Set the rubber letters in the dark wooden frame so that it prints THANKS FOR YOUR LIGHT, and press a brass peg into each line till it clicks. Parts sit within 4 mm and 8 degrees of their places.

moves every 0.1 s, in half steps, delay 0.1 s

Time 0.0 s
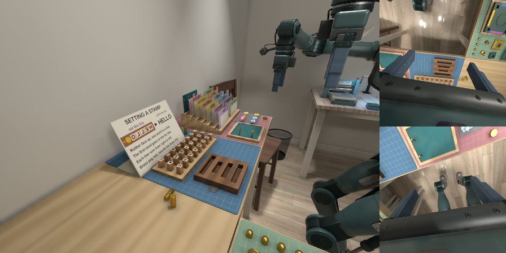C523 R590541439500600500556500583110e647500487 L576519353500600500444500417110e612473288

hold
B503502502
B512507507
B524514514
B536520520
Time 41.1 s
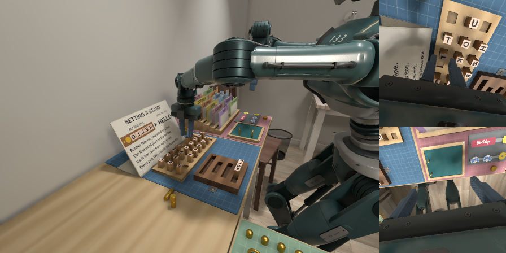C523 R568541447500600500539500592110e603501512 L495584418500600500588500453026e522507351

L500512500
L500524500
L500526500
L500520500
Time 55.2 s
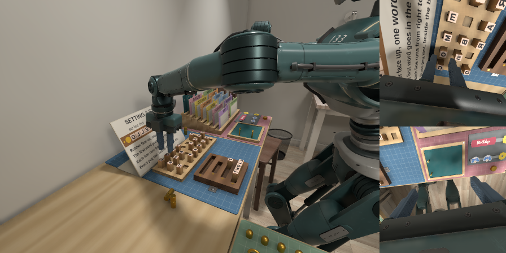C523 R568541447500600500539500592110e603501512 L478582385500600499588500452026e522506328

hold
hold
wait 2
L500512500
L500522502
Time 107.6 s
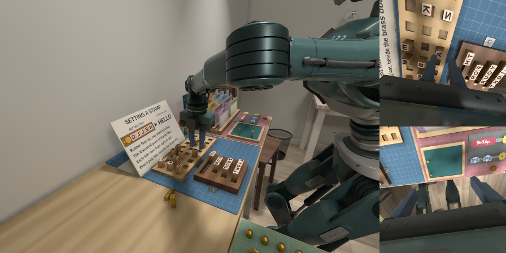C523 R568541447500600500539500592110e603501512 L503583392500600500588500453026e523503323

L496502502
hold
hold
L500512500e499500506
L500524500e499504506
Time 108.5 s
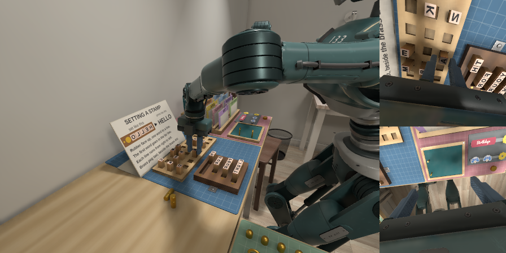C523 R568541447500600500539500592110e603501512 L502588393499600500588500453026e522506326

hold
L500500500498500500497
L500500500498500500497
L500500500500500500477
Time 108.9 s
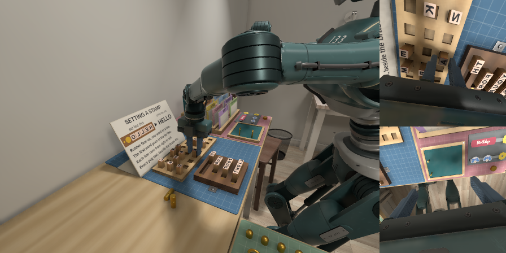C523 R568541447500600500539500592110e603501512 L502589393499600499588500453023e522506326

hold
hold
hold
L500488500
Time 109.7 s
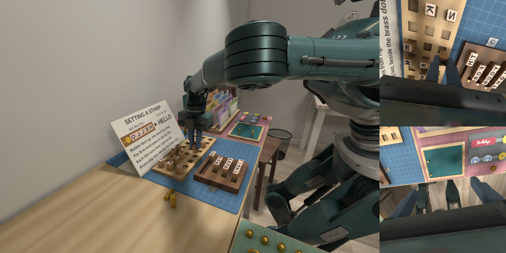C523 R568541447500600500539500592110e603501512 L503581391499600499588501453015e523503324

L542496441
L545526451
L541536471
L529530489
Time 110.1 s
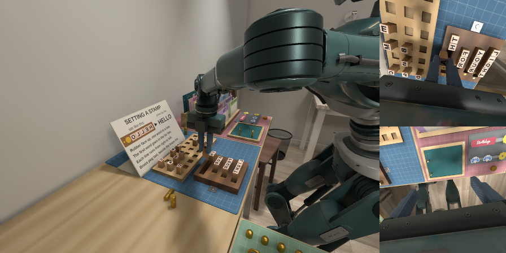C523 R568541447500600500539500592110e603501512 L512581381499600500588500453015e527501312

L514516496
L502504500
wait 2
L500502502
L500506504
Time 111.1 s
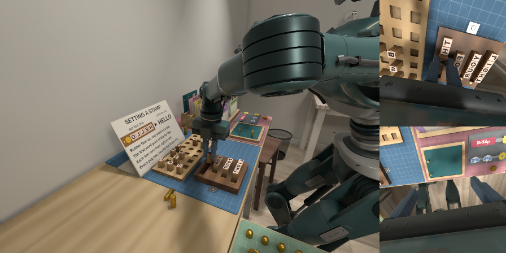C523 R568541447500600500539500592110e603501512 L515585381500600499588500453015e527503312

L500512500
L500510500
L500510502
L500510502
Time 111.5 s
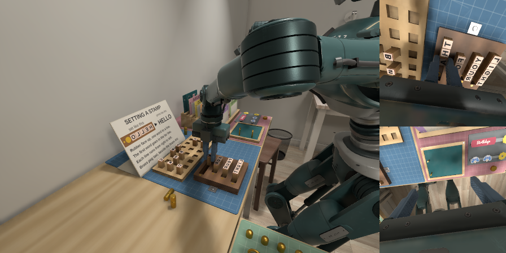C523 R568541447500600500539500592110e603501512 L515587381500600499588500453015e526504312

hold
hold
L500502500502500500510
L500502500502500500508
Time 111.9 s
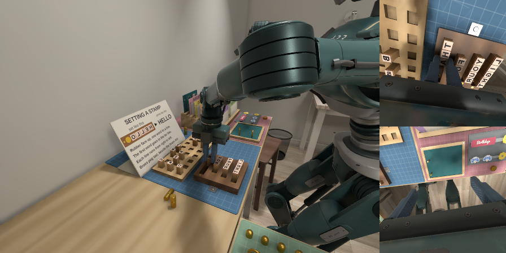C523 R568541447500600500539500592110e603501512 L515589381500600499588500453015e526504313

hold
hold
L500496500
L498476502
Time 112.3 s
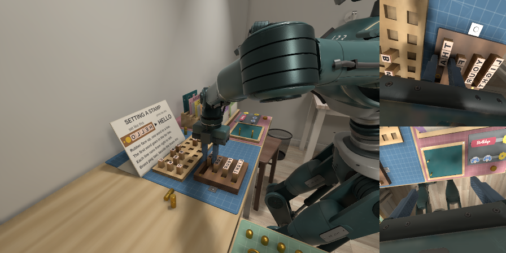C523 R568541447500600500539500592110e603501512 L515589381500600500588500453023e526505312

L499458508500494500500
L499462524498466500500
L498478540498432500500
L496490555500410500500e484494554
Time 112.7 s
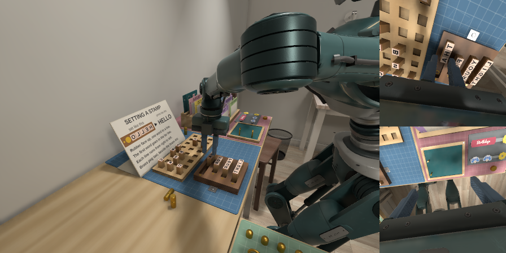C523 R568541447500600500539500592110e603501512 L514582384499600499595500468023e526502313

L495498561500404500503e484494558
L495498563500400500500
L497500563500400500500
L497500561500400500500
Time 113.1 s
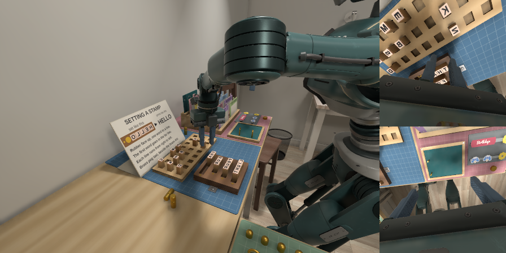C523 R568541447500600500539500592110e603501512 L513581397500600499592501538026e523502325

L497502559500404500500
L495510547500424500500
L498516532500450500500
L498512516500474500500
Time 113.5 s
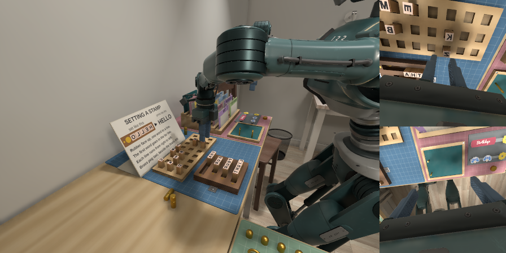C523 R568541447500600500539500592110e603501512 L512583408500600499553501585026e521503337

hold
hold
hold
hold
L502512500
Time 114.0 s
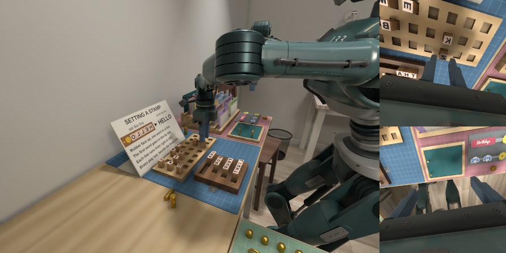C523 R568541447500600500539500592110e603501512 L512584410500600499547501588026e521504340

L502524500
L500526500
L498520500500500502497
L500512500500500502497
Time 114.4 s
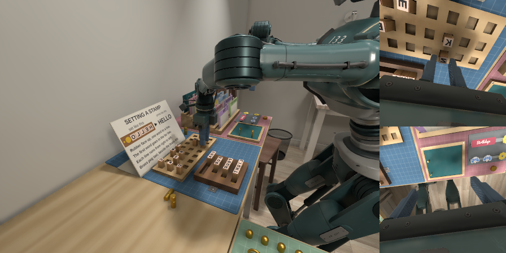C523 R568541447500600500539500592110e603501512 L512588409500600499547501588026e521506340

L500506500500500500477
hold
L500500500
Le500492502
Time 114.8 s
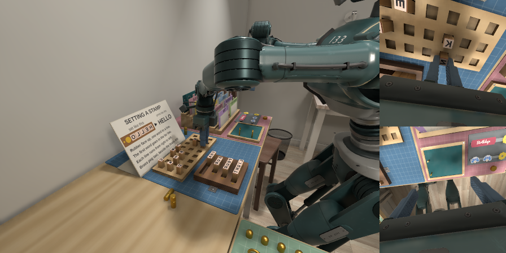C523 R568541447500600500539500592110e603501512 L512589409500600499547501588015e521507340

L500496500
L500474500
L500452496500504500500
L498442484500518500500
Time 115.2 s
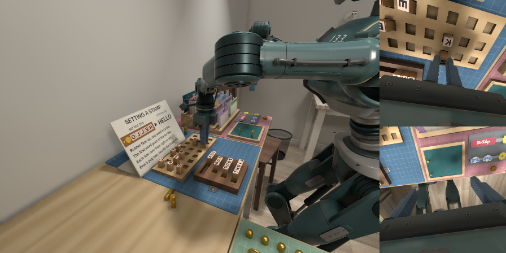C523 R568541447500600500539500592110e603501512 L512585409500600499548501588015e521505340

L497448470500538500500
L492466451500566500500
L489486437500588500500
L488496429500598500500
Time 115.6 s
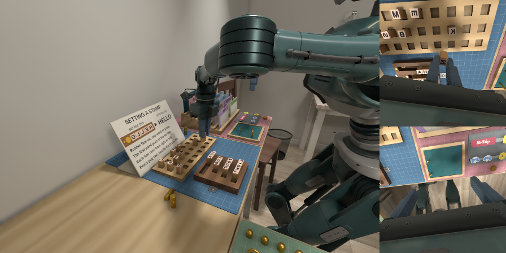C523 R568541447500600500539500592110e603501512 L511576401499600499576501565015e522500332

L490500427500600500500e515498432
L490502427500602500500e518496432
L490504427500600498500
L495510436500592500500
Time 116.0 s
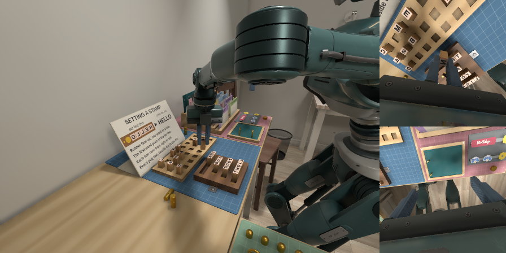C523 R568541447500600500539500592110e603501512 L509576386499600500600501497015e525500317

L504520447500580500500
L517534468498548500500
L523538487
L516526498500502500500
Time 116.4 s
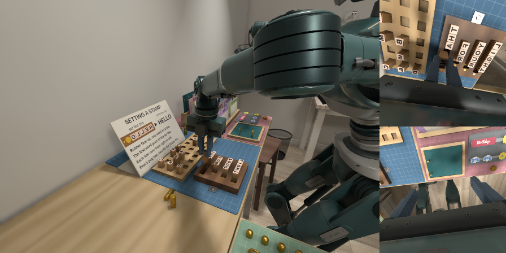C523 R568541447500600500539500592110e603501512 L511582377499600500588500453015e529503307

L506510499
hold
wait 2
L500502502
L500506504
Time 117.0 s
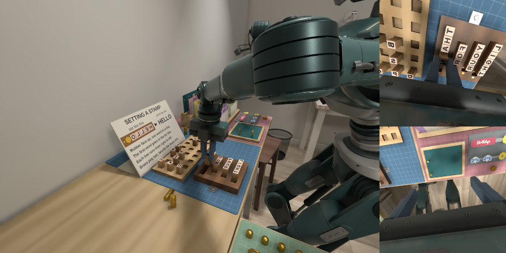C523 R568541447500600500539500592110e603501512 L513584376499600500588500453015e529504307

L500510504
L500512502
L500512500
L500512500
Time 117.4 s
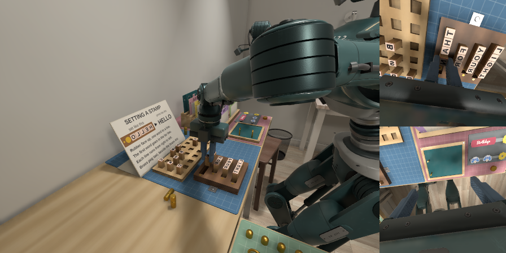C523 R568541447500600500539500592110e603501512 L513585377500600500588500453015e528505308

L500510502
L500510502
L500508500
L500508500
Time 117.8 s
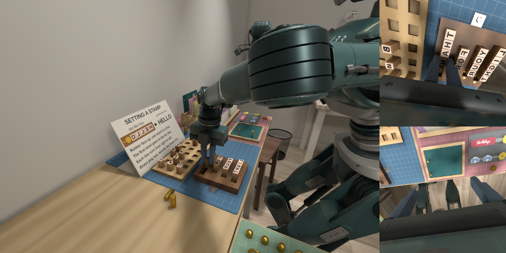C523 R568541447500600500539500592110e603501512 L513588377500600500588500453015e528506309

hold
hold
L500502502500500500510
L500502502500500500508
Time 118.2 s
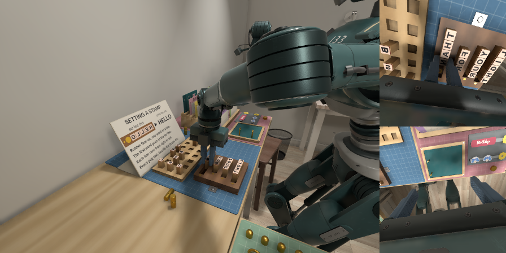C523 R568541447500600500539500592110e603501512 L513589377499600500588500453015e528506309

hold
hold
L500494500
L500474500e502482498
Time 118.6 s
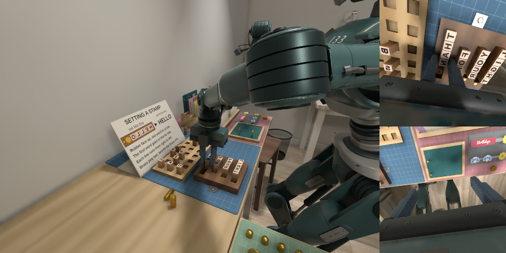C523 R568541447500600500539500592110e603501512 L513589377499600500588500453023e528506309

L499456506
L490458537
L482472572
L474486593
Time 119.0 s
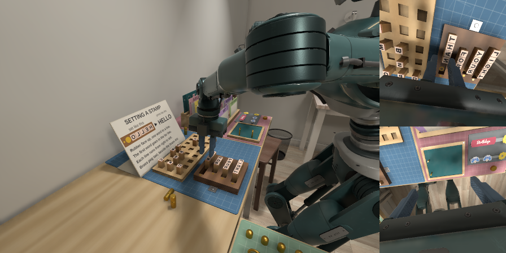C523 R568541447500600500539500592110e603501512 L511581383499600500588501453023e527503311

L475496599500502500503
L475500601
L475502599500500500500
L479512579
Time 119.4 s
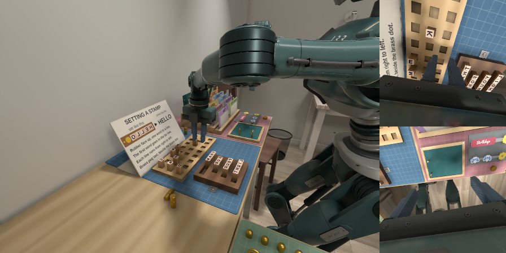C523 R568541447500600500539500592110e603501512 L506580404500600499588500452023e522504331

L488524552
L493518525
hold
L498500500
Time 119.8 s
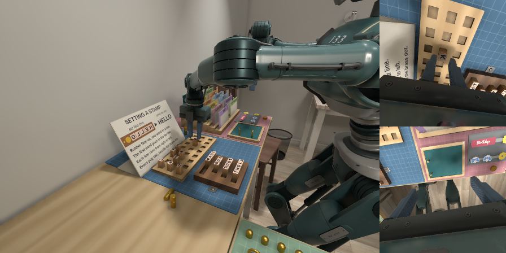C523 R568541447500600500539500592110e603501512 L503584413499600499588500452026e521507344

hold
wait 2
L502512500
L500524500
L500526500
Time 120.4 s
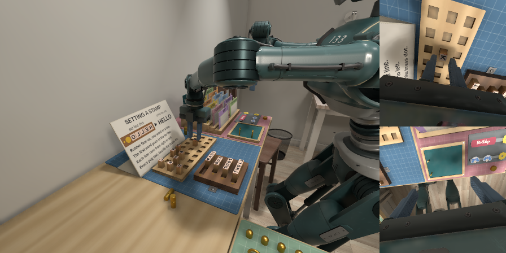C523 R568541447500600500539500592110e603501512 L503585413499600499588500452026e521507344

L500520500
L500512500
hold
hold
